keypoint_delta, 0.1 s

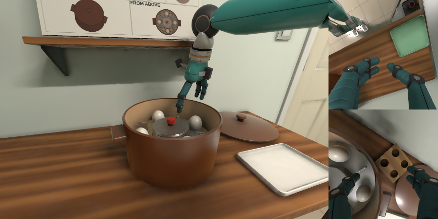R 94 147 443, -4 96 29, 69 -18 70, 106, tips 0 -62 146, 12 61 147, -12 61 147. L -381 68 101, 1 100 0, -97 1 24, 16, tips 0 17 146, 12 -16 147, -12 -16 146. Base. Head -14 22. Camera 275, 0 37 93, 100 0 0

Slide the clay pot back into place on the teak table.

R493496497522500504478498500t500506500i500489500m500488500 Lt500500500i500500500m500500500 B500500500 E501500
